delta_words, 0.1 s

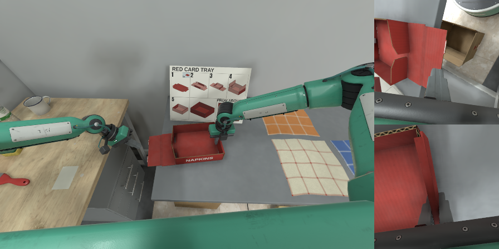R 158 636 411, 0 100 0, 99 0 12, 9. L -228 593 360, 61 79 3, -79 61 -4, 0. Base. Head -4 50. Camera 1523, 0 77 64, 100 0 0

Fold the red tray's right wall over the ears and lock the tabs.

R down 4 tipaway 0 close 9 L left 11 down 12 away 2 ccw 4 tipright 5
